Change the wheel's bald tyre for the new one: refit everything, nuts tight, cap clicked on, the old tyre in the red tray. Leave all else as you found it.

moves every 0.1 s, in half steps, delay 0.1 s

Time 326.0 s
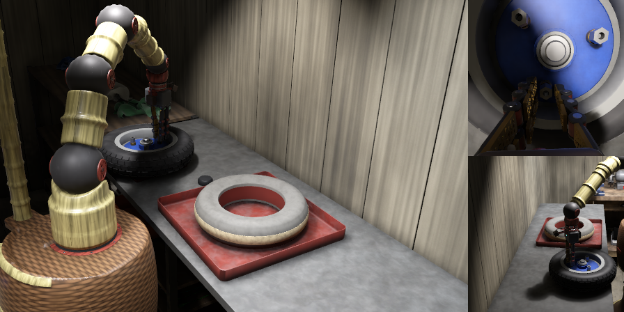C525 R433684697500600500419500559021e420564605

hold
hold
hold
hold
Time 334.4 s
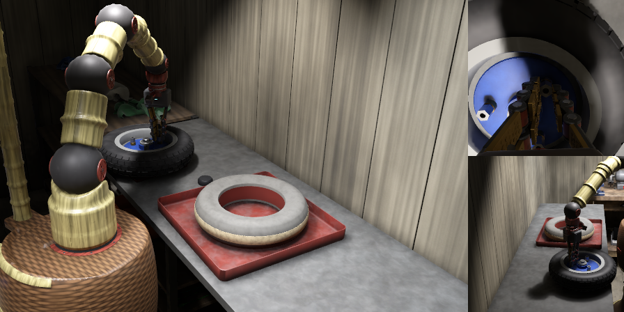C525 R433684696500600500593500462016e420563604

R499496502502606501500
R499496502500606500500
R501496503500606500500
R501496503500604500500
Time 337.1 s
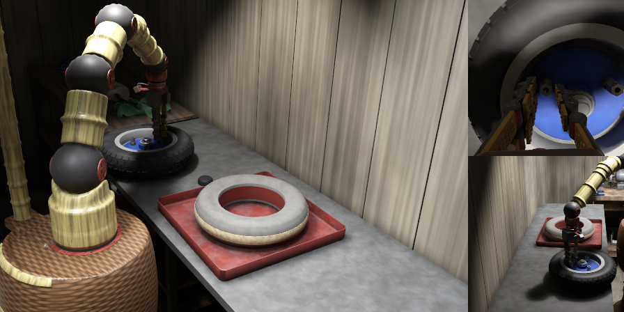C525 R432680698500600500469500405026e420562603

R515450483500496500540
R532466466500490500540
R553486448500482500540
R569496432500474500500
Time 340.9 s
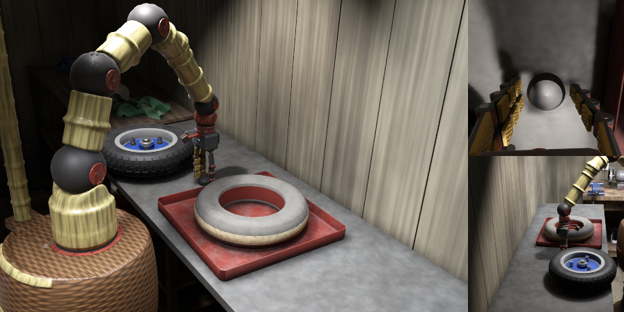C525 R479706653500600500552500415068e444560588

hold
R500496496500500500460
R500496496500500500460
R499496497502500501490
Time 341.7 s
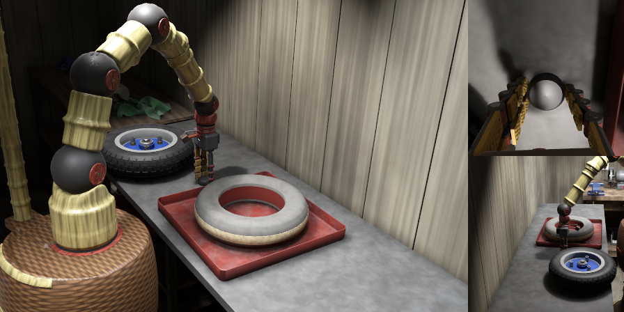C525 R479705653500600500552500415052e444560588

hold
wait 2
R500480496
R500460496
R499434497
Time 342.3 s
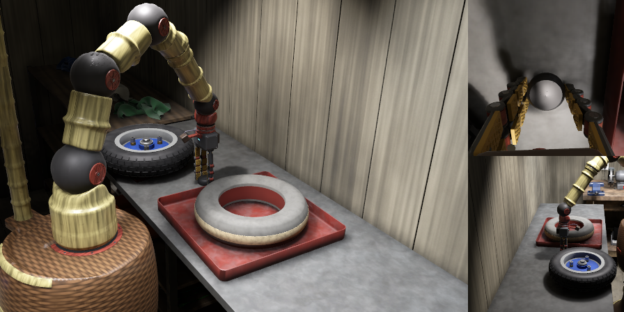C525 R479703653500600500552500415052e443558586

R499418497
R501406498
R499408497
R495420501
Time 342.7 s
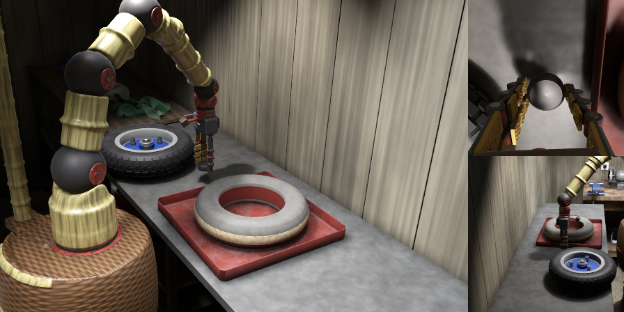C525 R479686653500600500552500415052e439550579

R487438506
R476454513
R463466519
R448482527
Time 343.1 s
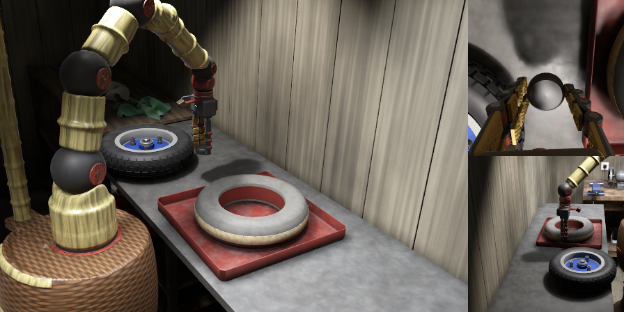C525 R475674655500600500552500415052e435546576

R436490536
R425494543
R417496548
R414496549
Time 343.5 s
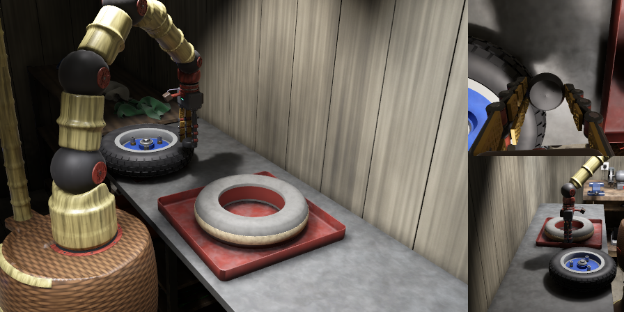C525 R460672664500600499552499415052e428547581

R413496550
R413496550
R414496549
R414496549
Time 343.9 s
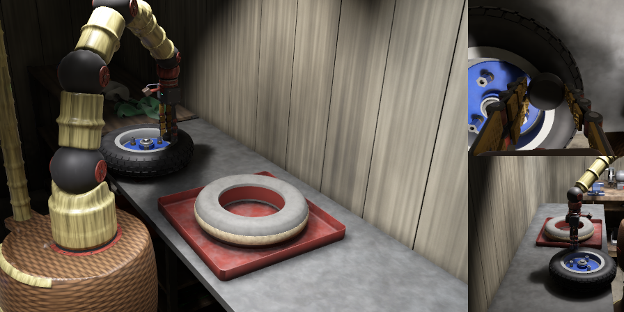C525 R441672676500600499552499415052e421550588

R417496548
R431502540
R447508529
R470516515
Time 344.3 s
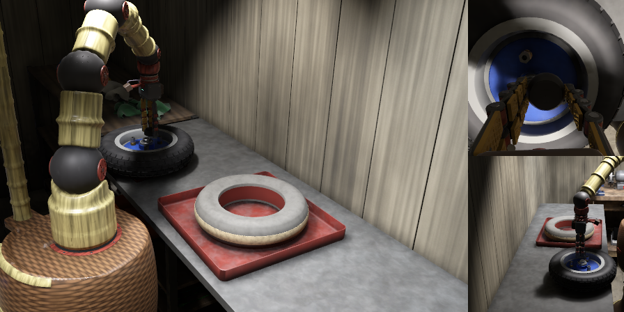C525 R425673686500600499552499415052e415553594

R488518504
R498512499
hold
hold
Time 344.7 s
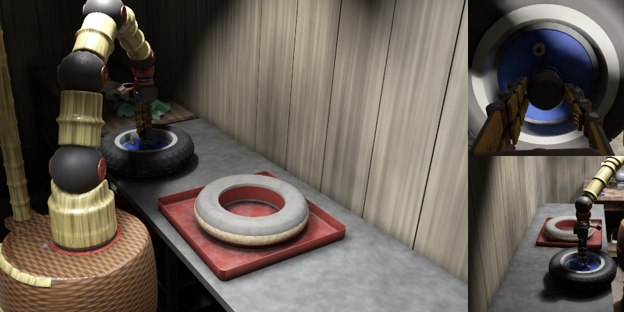C525 R422677688500600500552500415052e415555596

hold
R499500497
R499502497
R500504496
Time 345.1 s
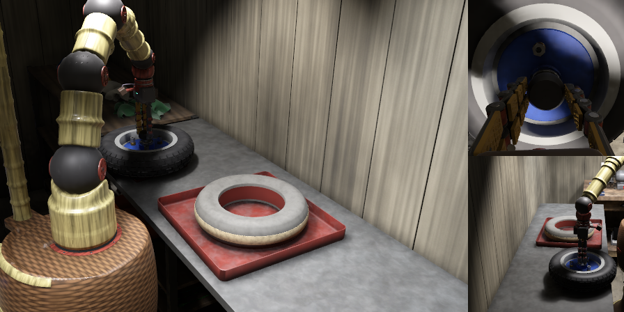C525 R422678688500600500552500415052e415555596

R500504496
R500506496
R499506497
R499506497
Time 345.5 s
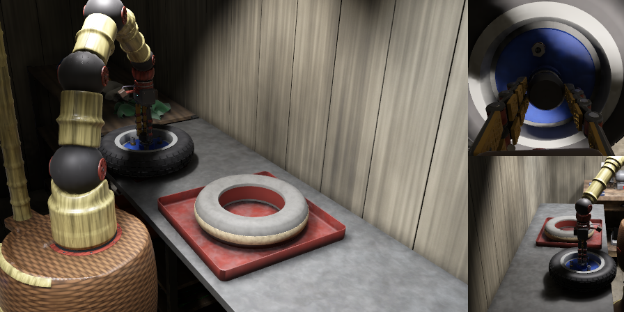C525 R422680688500600500552500415052e415556597

R499506497
R500506496
R500506496
R500508496
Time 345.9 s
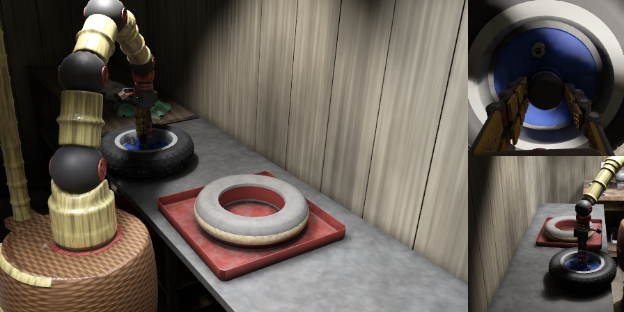C525 R422681688500600500552500415052e415557597

R499512497
R499516497
R500520496
hold
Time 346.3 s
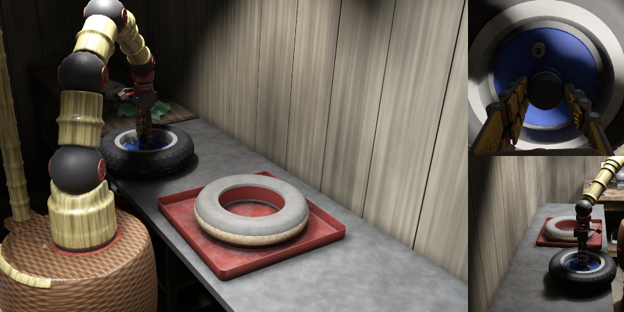C525 R422681688500600500552500415052e415557598

hold
R500508496
R500500496500498500515
R500498496
hold
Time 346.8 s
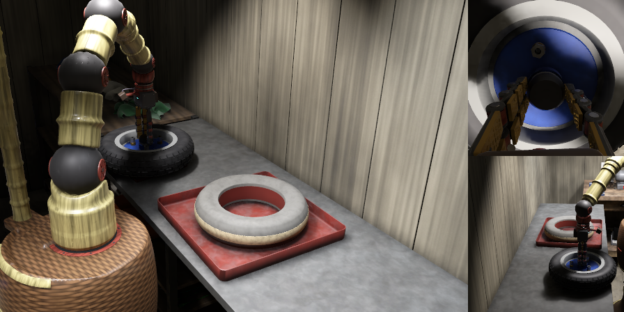C525 R422681688500600500553500415052e415557597

R500498496500500500500
hold
hold
hold
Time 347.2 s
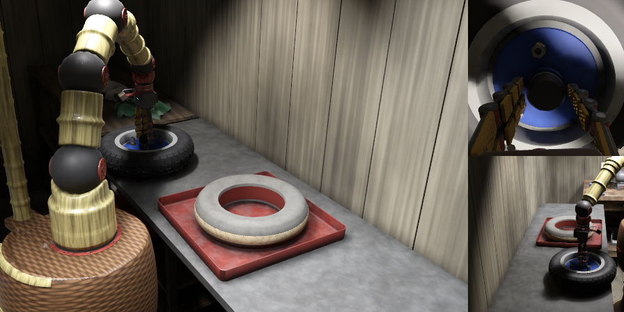C525 R422682688500600500553500415067e415557597

hold
R499496497
hold
hold
R501482498
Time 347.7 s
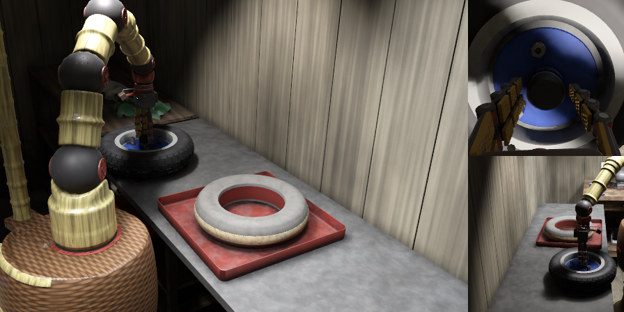C525 R422682688500600500553500415067e415557597

R500466496
R500450496
R499444495500500500523
R496444495
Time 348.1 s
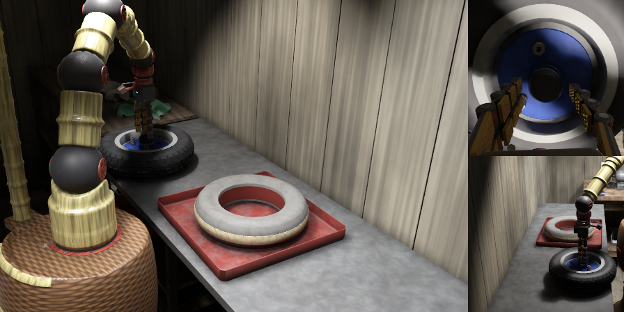C525 R422673688500600500553500415067e415553594

R492448493
R487452487
R482454484
R476458481
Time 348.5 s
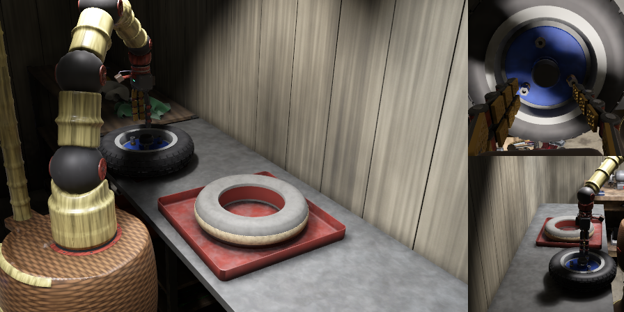C525 R419663686500600500553500415086e413549589

R471460478
R461456472
R449452464
R444450461
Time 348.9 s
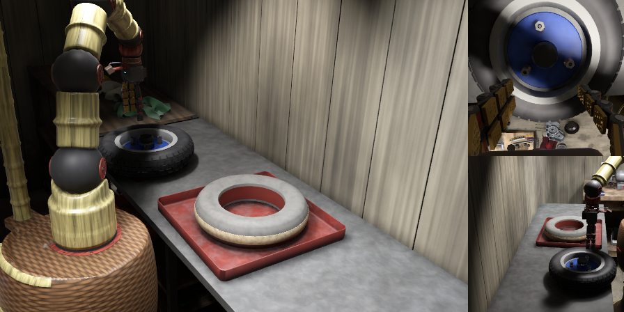C525 R410654681500600500553500415090e409544582

R446452462
R459462471
R474474482
R487486490
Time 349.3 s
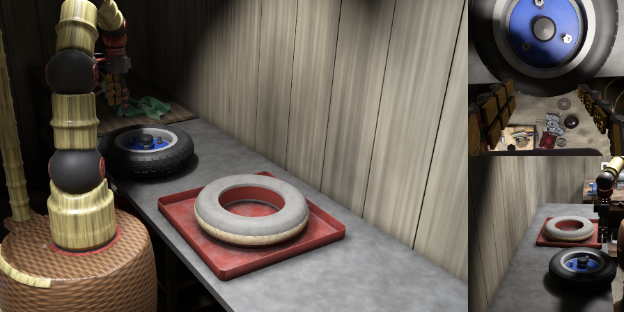C525 R401646675500600501553500415090e406540575

hold
hold
hold
hold
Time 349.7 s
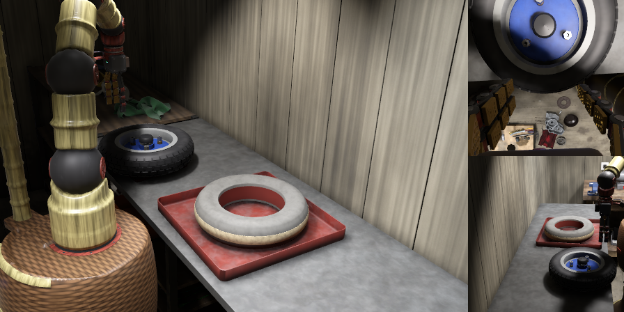C525 R401646675500600500553500415090e406539575

hold
hold
hold
hold
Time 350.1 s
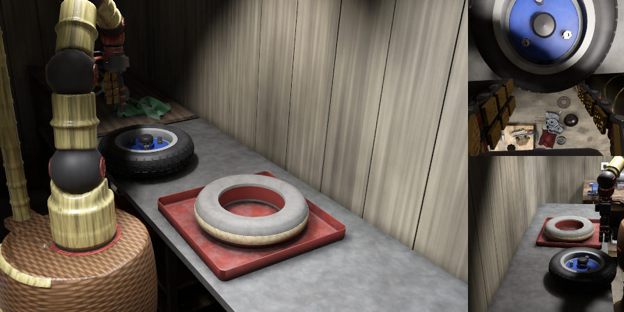C525 R401646675500600500553500415090e406539575

hold
hold
hold
hold
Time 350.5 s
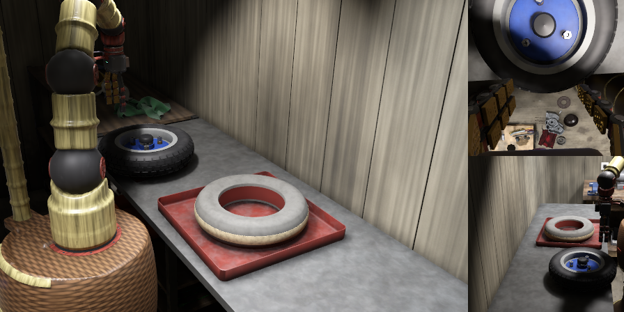C525 R401646675500600500553500415090e406539575

done
